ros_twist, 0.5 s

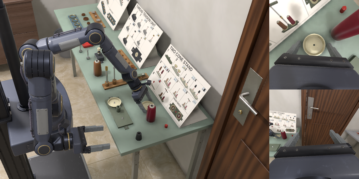R 227 -447 361, 99 -13 -11, -10 -97 24, 110. L 622 -47 20, 38 -37 -85, -71 -71 -1, 95. Base. Camera 15 -1174 1302, 31 67 -67, 92 -39 4

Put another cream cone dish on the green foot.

right_twist: {linear: {x: 0.000, y: 0.000, z: 0.000}, angular: {x: 0.00, y: 0.00, z: 0.00}}
right_gripper: {position: 0.110}
left_twist: {linear: {x: 0.000, y: 0.000, z: -0.003}, angular: {x: -0.01, y: 0.00, z: 0.00}}
left_gripper: {position: 0.072}
cmd_vel: {linear: {x: 0.000, y: 0.000}, angular: {z: 0.000}}
